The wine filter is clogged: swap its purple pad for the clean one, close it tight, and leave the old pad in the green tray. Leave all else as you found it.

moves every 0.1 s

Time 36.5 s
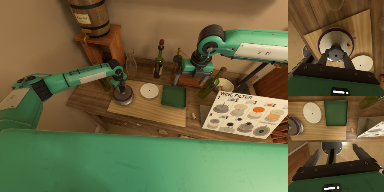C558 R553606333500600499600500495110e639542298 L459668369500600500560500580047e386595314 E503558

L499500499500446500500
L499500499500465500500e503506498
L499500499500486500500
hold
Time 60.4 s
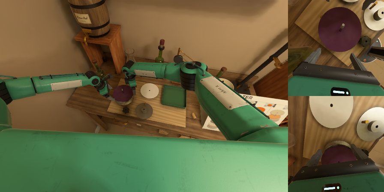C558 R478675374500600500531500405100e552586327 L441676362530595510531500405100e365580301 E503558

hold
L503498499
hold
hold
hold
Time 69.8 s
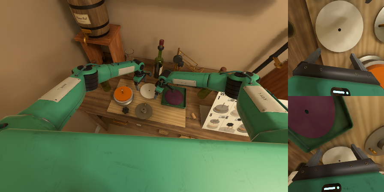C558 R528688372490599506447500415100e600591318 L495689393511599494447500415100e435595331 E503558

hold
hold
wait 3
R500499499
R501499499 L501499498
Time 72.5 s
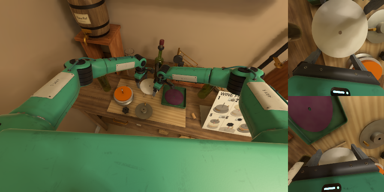C558 R525678372491599506447500415100e601586320 L497677390509599494447499415100e430588333 E503558

hold
hold
R484492494501504501500 L495492495500504498500
R471485489501509501500 L485486494500509498500
R457477483501513501500e480494510 L474479492500514499500
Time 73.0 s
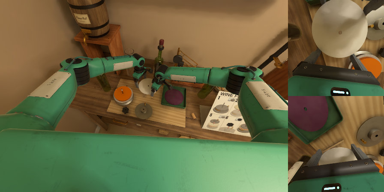C558 R520676370491599507441500419100e598585320 L493675389509599493442500418100e425586333 E503558

R449474480500516501500e474493512 L468476491500517499500
R444472479500517502500 L465474490499518499500
R442474480501518502500 L464475489499519499500
R440478481501518501500 L463479489499519499500e467486494
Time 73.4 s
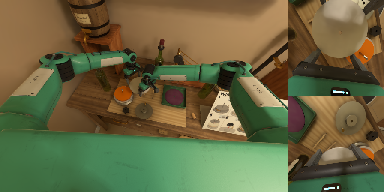C558 R500666361493599509423500436101e588583325 L479665387506599492424500435101e411580332 E503558

R437484483501518501500 L462486489499519499500e469488492
R436491486501518501500 L461494490499519499500e473494491
R438497488501517501500 L462500491499518499500e476499490
R448502492501515501500 L469505491498515499500e483501492
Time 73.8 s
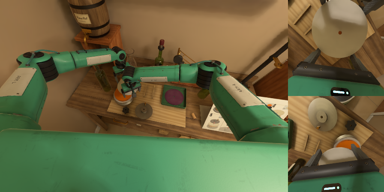C558 R476663354496599510409501459101e566586328 L462662385504599490409500458101e398576328 E503558

R460504495501511502500 L477507492498512499500
R476506498501506502500 L488509493499507500500
R489508500 L496511493499503500500
R497506502502500501500 L502508494
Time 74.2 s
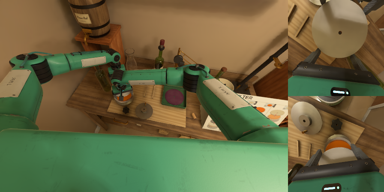C558 R465666352497599510405500470101e555589326 L455665384503599489405500469101e395577326 E503558

hold
hold
hold
hold
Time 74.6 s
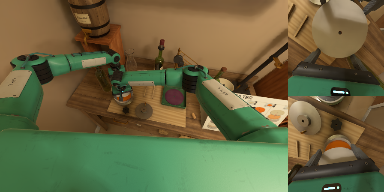C558 R464667352497599511405500470101e555590326 L454666384503599489405500469101e395577326 E503558

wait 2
L503500494
R499499502 L503501494
R499500502 L503503494
R499502503 L503504494
R500503503 L504505495
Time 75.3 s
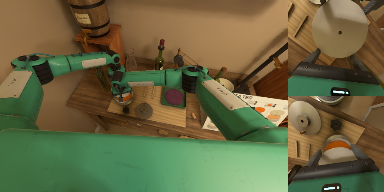C558 R464668352497599511405500470101e554590325 L454667384503599489405500469101e395578326 E503558

R500505503 L504507495
R500507502 L504510494
R500510502 L504512494
R500515502 L503516494
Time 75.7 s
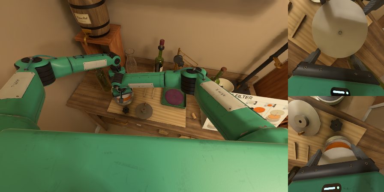C558 R464672352497599511405500470101e553592325 L454671384503599489405500469101e396580326 E503558

R500518503 L503520495
R500519503 L504522495
R500518503 L504520494
R500513503 L504515494
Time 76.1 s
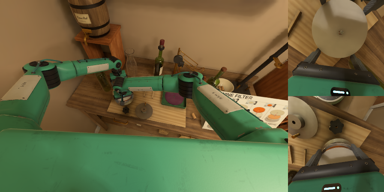C558 R464680352497599510405500470101e552596322 L454679384503599489405500469101e398585325 E503558

R501508501 L503510495
R502502497 L502504500
R503499493 L500501504
R503499493 L499499505
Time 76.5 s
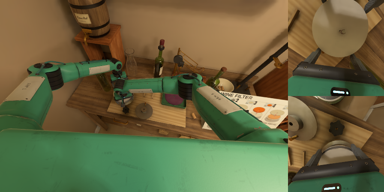C558 R464683351496599511405500469100e552598322 L454682385504599488405500469100e401587326 E503558

hold
hold
hold
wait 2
R502499499 L502499499
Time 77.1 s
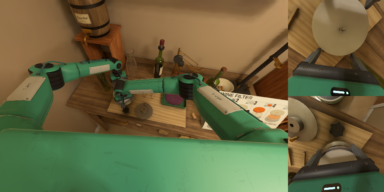C558 R465683350496599512405500469100e553598322 L454682386504599488405500469100e401587326 E503558

Le505498503
R502499499
hold
hold
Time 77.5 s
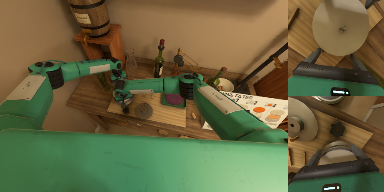C558 R465683350496599512405500469100e553597322 L454682386504599488405500469100e401586326 E503558

R505485497 L500484501
R512472496499500500500 L500469502502497501500
R529471499 L502455502507487503500
R546480502498500500500 L506454496510477505466
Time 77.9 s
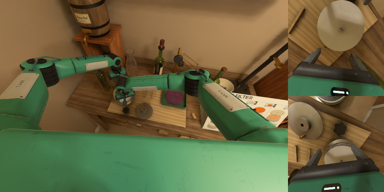C558 R471674350496599511405500469100e561593324 L454672387503600493408500462100e397580326 E503558

R555485503498500499500 L517464484508472504500e489480500
R556486504497500499500 L529480470503471502500e497488501
R556486504 L535491462500472500500
R556486505498500499500 L536495461500472500500
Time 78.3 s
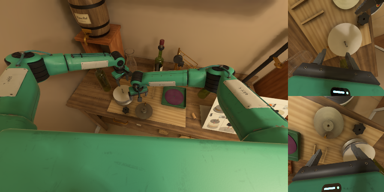C558 R493669352497600508405500469100e582588325 L463662377500600500430500428066e393574326 E503558

R555486505498500499500e545484494 L536497460500473500500
R555486504497500499500e543483492 L537497460500473500500
R555486504497500499500 L536497459499473500500
R555486504 L536497459499473500500
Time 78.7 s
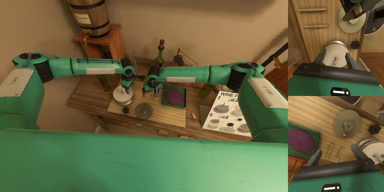C558 R516663354498600505405500469100e601582321 L478661360500600500463500407066e397577327 E503558

R555486504498500499500 L537499460500473500500
R555486504497500499500 L536501461500471500500
R554486504 L533511462499468499500e523520503
R552486504498500499500 L530522466500465499500
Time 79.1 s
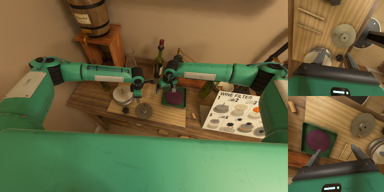C558 R538658357499600502405500469100e618576314 L492662345500600500504500400066e405583329 E503558

R544488503 L522534474500465500500
R532491502498500499500 L514541482500467500500
R517495501 L505539491500474500500
L501530496500483499500
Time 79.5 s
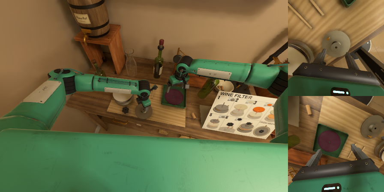C558 R552654358500600500405499469100e626572308 L499678337499600500548500412066e411597326 E503558

L498516499500491499500
hold
hold
hold
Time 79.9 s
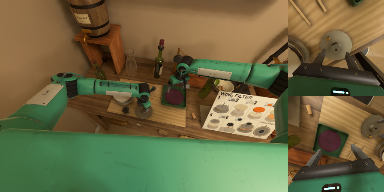C558 R552654358500600500405500469100e627572308 L499682337500600500555500416066e412600324 E503558

hold
hold
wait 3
R498499499 L499499500
hold
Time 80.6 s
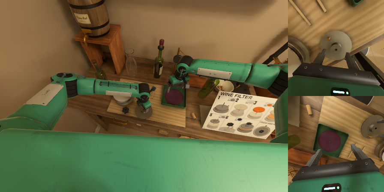C558 R552654358500600500405500469100e627572308 L499682337500600500554500416066e412599325 E503558

hold
hold
R499499498 L499507499
L500515499e505504499
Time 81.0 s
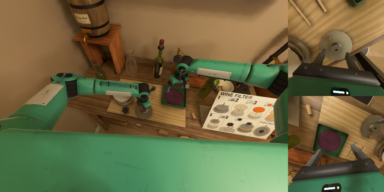C558 R552654358500600500405500469100e626573308 L499683337500600500555500416066e412600324 E503558

L500519499
L499518499
L499517498
L499515499
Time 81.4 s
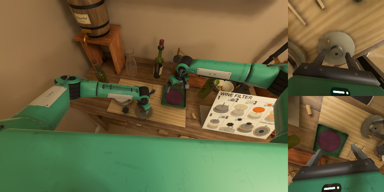C558 R552654358500600500405500469100e626573308 L499691337500600500555500416066e414603323 E503558

L500509499
hold
hold
L499499499500500500460
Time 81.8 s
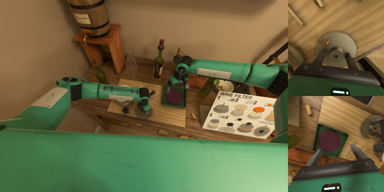C558 R552654358500600500405500469100e626573308 L499694337500600500554500416066e415604323 E503558

L499499499500500500460
L499499499500500500460
L499499500501500500460
L499496499501500500490
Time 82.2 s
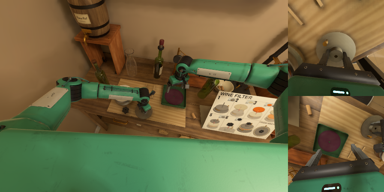C558 R552654358500600500405500469100e626573308 L499694337500600500554500416044e415604323 E503558

L499484500500500500490
L500468500500500500490
L500453500
L500446498e491474511
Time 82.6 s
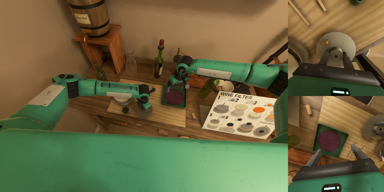C558 R552654358500600500405500469100e626573308 L499683337500600500554500416044e412600324 E503558

L497443501e490471511
L491446506e487472508
L479459515e479475503
R499499499 L467472524e472479498
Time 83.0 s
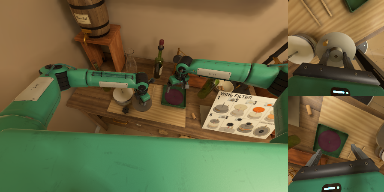C558 R552654358500600500405500469100e626573308 L495663340500600500554500416044e405589327 E503558

L459486529e469485493
L456496531e471489491
Re498497502 L455501532e473491490
L455501532e476492490
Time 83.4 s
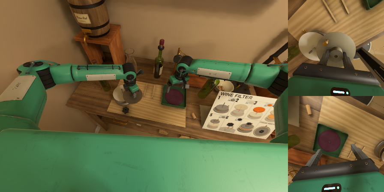C558 R552654358500600500405500469100e627572308 L478660353500600500554500416044e393583324 E503558

L456501531e479493490
L458502529e484494492
L466502524e489496494
L476502517e494498497
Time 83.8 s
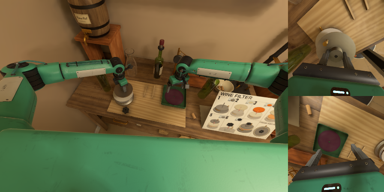C558 R552654358500600500405500469100e627572308 L461662365500600499554500416044e385581319 E503558

L488501508
hold
hold
hold
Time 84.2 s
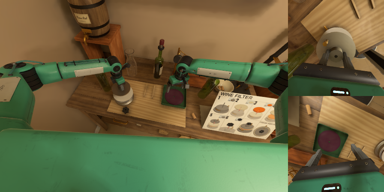C558 R552654358500600500405500469100e627572308 L458662368500600500554500416044e384580319 E503558

hold
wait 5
L501498498
hold
hold
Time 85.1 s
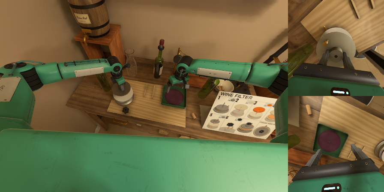C558 R552654358500600500405500469100e627572308 L459662368500600500555500416044e384580319 E503558

hold
L500498499
L501499500
L501501500
L501502499
L500504498
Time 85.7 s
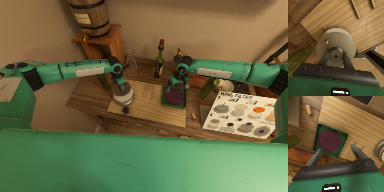C558 R552654358500600500405500469100e627572308 L459663368500600500555500416044e385581319 E503558

L500504498
L500502499
L500499499
hold
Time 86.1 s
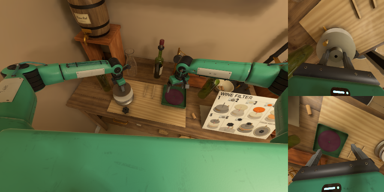C558 R552654358500600500405500469100e627572308 L459665368500600500554500416044e385582319 E503558

hold
L500505499
L500513499
L500519498
L500519498
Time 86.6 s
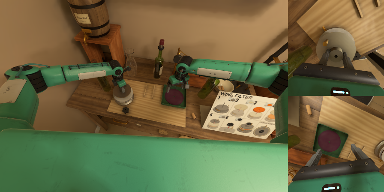C558 R552654358500600500405500469100e627572308 L459670368500600500554500416044e386585319 E503558

L500516498
L500511499
L500506499
L500503499
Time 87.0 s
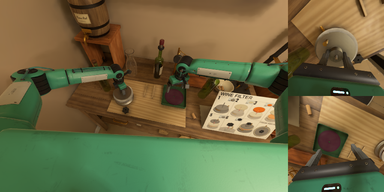C558 R552654358500600500405500469100e627572308 L459677368500600500555500416044e388588319 E503558

hold
L500500499501500500522
hold
hold
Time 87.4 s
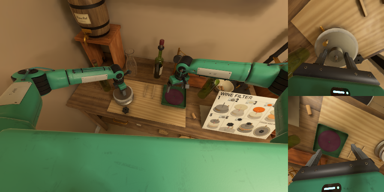C558 R552654358500600500405500469100e627572308 L459677368500600500554500416066e388588319 E503558

hold
L500499498
hold
hold
hold
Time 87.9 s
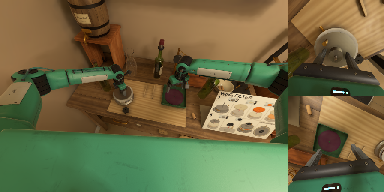C558 R552654358500600500405500469100e627572308 L459677368500600500554500416066e388588319 E503558

L500483499
L500468497500497500500e495484503
L503468488500485500500e492486500
L505481475500470500500e492497496
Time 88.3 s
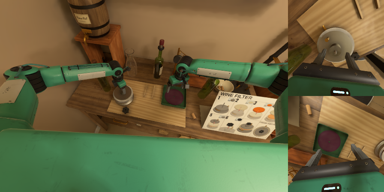C558 R552654358500600500405500469100e627572308 L459668366500600500561500421066e385584318 E503558

L507495465500459500500e493508492
L508503461499453500500e494513490
L509507460499450500500e495517489
L509509460500449500500e496520488
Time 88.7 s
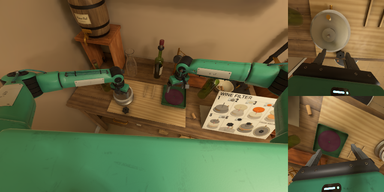C558 R552654358500600500405500469100e627572308 L463668351500600500597500474066e382588314 E503558

L508512464500449500500e498522488
L506516469500450500500e500523487
L504522476500450500500e502525487
L503526482500451500500e504526486
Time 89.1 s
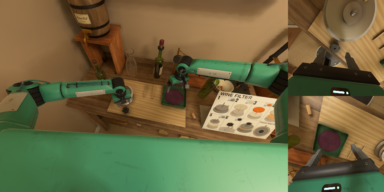C558 R552654358500600500405500469100e627572309 L465675339500600500589500545066e381597309 E503558

L502526489500459500500e505524488
L501521495500469500500e505518491
L500512498501483500500
hold
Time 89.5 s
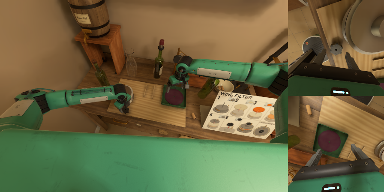C558 R552654358500600500405500469100e627572308 L466684336499600500560501580066e382605305 E503558

L500499499
L500499499
hold
hold
L499510500
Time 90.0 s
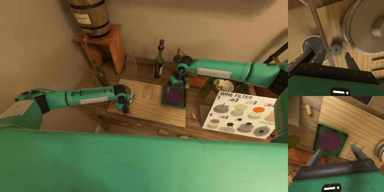C558 R552654358500600500405500469100e627572308 L466684336499600500560500580066e382605304 E503558

L498521500
L498525499
L499520499
L500512499
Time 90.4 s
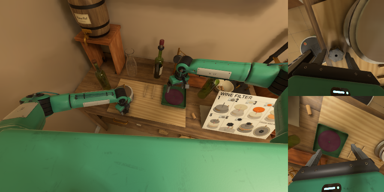C558 R552654358500600500405500469100e627572308 L465693337499600500560500580066e384609303 E503558

L501504499500500499460
L500500499500500499460
L499499499500500500460
L500499499500500500490
L500496499500500500490
